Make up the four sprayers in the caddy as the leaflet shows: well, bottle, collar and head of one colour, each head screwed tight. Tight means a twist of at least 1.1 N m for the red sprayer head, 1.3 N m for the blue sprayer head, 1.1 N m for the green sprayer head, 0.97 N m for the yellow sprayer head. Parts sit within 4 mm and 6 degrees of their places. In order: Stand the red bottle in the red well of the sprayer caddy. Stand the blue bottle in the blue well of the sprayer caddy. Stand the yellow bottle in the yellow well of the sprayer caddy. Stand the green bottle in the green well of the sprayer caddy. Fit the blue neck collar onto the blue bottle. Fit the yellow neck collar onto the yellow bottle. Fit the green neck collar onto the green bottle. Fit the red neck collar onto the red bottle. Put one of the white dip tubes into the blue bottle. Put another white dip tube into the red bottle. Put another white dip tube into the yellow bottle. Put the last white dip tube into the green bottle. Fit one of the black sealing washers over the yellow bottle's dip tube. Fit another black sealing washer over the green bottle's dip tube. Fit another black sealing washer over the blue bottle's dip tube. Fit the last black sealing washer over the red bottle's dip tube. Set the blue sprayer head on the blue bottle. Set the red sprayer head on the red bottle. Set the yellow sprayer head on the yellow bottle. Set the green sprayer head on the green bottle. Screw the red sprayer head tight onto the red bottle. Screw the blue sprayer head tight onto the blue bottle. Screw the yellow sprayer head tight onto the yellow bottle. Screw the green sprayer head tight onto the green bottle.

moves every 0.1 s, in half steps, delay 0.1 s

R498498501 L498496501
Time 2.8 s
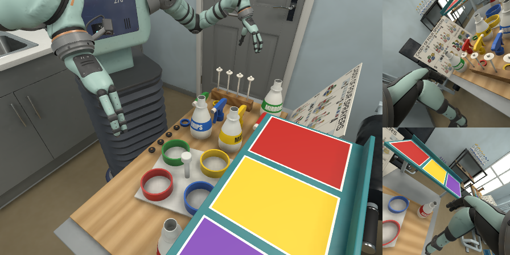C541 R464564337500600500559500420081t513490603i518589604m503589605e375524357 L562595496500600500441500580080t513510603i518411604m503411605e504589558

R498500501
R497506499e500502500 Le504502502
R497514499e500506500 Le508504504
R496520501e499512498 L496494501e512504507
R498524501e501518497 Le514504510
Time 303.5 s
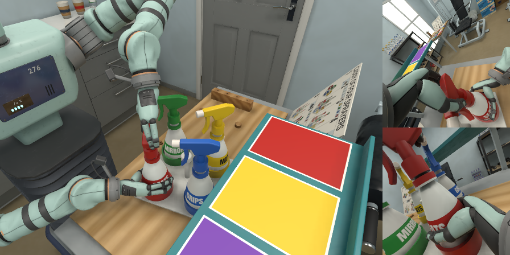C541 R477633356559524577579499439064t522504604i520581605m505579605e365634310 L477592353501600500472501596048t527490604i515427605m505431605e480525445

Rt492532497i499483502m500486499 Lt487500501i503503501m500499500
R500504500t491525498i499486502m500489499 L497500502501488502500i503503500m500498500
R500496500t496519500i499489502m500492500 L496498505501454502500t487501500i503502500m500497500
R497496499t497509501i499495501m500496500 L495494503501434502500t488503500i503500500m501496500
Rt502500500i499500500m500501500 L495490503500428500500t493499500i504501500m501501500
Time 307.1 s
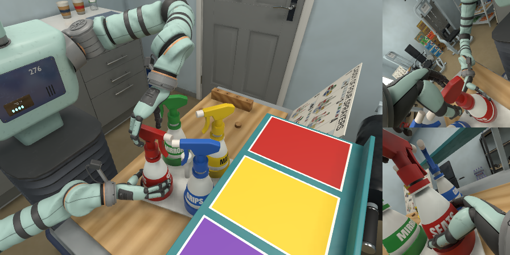C541 R475632353556524580582500443072t513497604i520580605m506583605e364631304 L476589353499600500554501584056t513495604i520427606m505426605e488546444

hold
R497496499500498500500
R498496497500492500500
R498498494500488500500
R497498495500492500500
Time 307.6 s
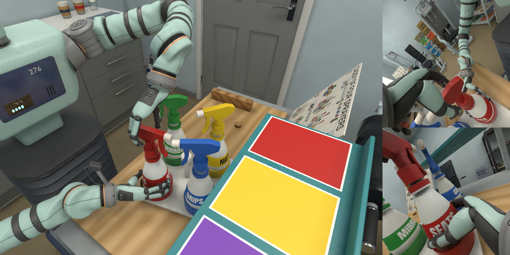C541 R475632352552524582584500446072t513497604i520580605m506583605e364629302 L476589353499600500554501584056t513495604i520427606m505426605e488546444

Rt501510501i499495500m500494500
Rt500503500i500498500m500498500
Rt500499500i500501500m500501500
Rt500499500i500502500m500502500
Rt500499500i500502500m500502500
Rt500498500i500503500m500503500
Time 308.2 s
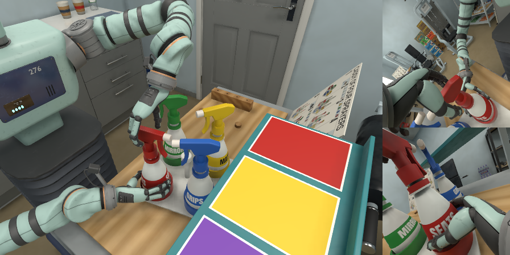C541 R475632352551524583585500448076t512495604i521582605m506585605e365626299 L476589353499600500554501584056t513495604i520427606m505426605e488546444

Rt500495499i500503500m500505500
Rt500495499i500507499m500505500
hold
hold
Ri499500500
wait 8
R497496502
hold
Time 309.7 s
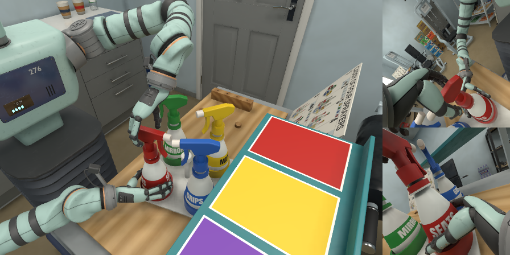C541 R475632352551524583585500448081t512490603i520589604m506590605e365626299 L476589353499600500554501584056t513495604i520427606m505426605e488546444

hold
hold
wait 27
R487492480 L497476502
R472486458 L498454501502494499500t500498500i500499500
R462482436e465456444 L499444498502464499500t500499500i500501500m500501500
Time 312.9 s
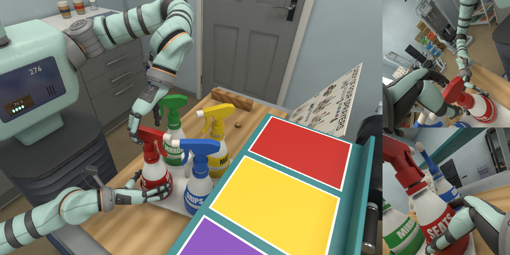C541 R473631349551524583585500448081t512490603i520589604m506590605e364625297 L476586353499600500553501585056t513495604i520427606m505426605e488545444

R467480421500502500500e466444438 L503448498500430500500
R506482426 L514460493500410500500
R553488439500502500500 L527474490500402500500
R584494449500504500500 L537486487499400498500
R595496463500506500500 L542494487499400498500e466436463
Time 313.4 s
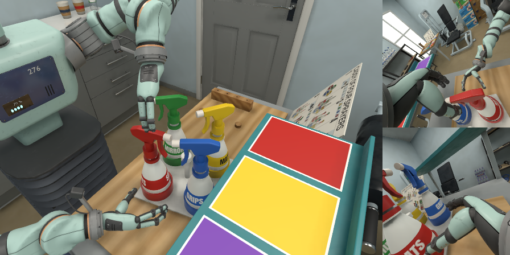C541 R476628330552524582584500446081t512490603i520589604m506590605e363612284 L480576351499600500482499598054t513494604i520427606m505427605e482530448

R598500481 L541496485500398500500
R594502500498504501500 L538496485501398497500
R577506533498506501500 L538496485502398496500
R557512561 L539496486501398497500
R539512563 L537498487501398497500
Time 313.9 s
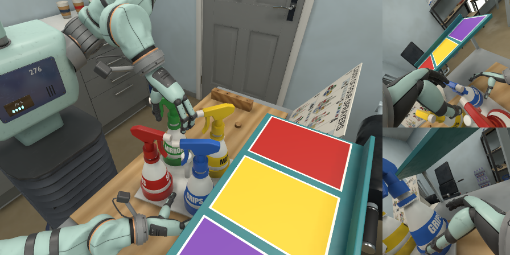C541 R501629330555524580583500444081t512490603i520589604m506590605e386605290 L492576346498600500409498541054t513494604i520427606m505427605e472514432

R527508552 L539500486503398498500
R516506535 L538502485503398498500
R509502521 L535508484502398496500e476552388
R502500511 L532512483501402497500e496584397
L528516488502414499500e499600405
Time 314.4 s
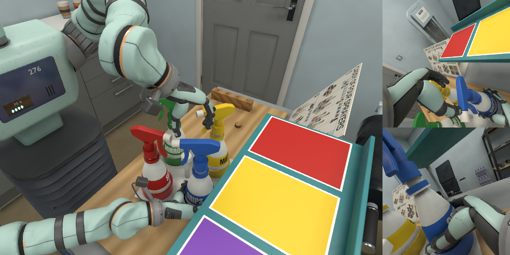C541 R507632340555524580582500443081t512490603i520589604m506590605e393610301 L503577342500600499415499447054t513494604i520427606m505427605e461516403

R499498506 L514514496503450501500e499574441
L500506500500484500500
L496500505
hold
hold
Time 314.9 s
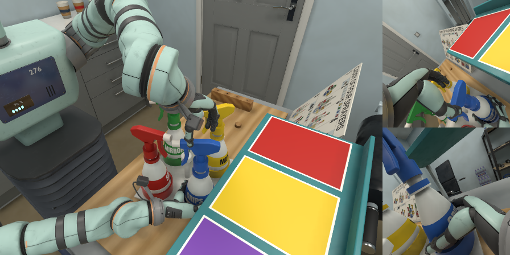C541 R507632340555524580582500443081t512489603i520589604m506590605e393611301 L506579341500600499436499423054t513494604i520427606m505427605e460528392

R498498501
hold
hold
hold
hold
hold
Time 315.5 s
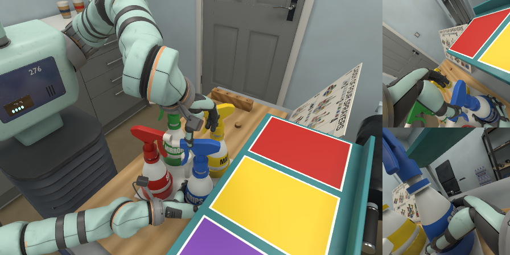C541 R507632340555524580582500443081t512489603i520589604m506590605e393611301 L507579341500600499436499423054t513494604i520427606m505427605e461529391

L498496504
hold
R498496504
hold
hold
L498498504
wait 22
R499496503 L498498504
R503496512 L498506504
